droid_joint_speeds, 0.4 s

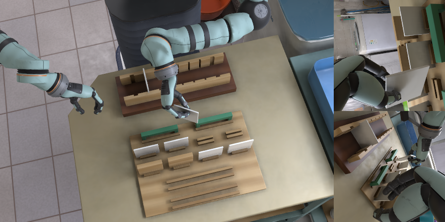R joints 40 81 -39 113 115 -55 -45, 463 -265 165, 34 -2 -94, 9 100 1, 26, tips 13 20 105, 18 58 106, 4 59 105. L joints 67 17 -65 96 48 -121 70, 524 -3 148, 39 58 -72, -83 56 -1, 1, tips 12 -32 104, 19 -45 104, 3 -45 104. Torso joints 255. Base. Camera 974 -102 1232, -39 4 -92, 22 97 -5

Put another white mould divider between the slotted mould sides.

[0.00, 0.00, 0.00, 0.00, 0.00, 0.00, 0.00, 0.67, 0.000, 0.000, 0.000, 0.000, 0.000, 0.000, 0.000, 0.000, 0.000, 0.04, 0.15, -0.17, 0.43, -0.10, 0.43, -0.39, 1.00, 0.002, -0.018, -0.004, -0.005, 0.012, -0.004, 0.001, 0.006, -0.004, 0.000, 0.000, 0.000, 0.000]
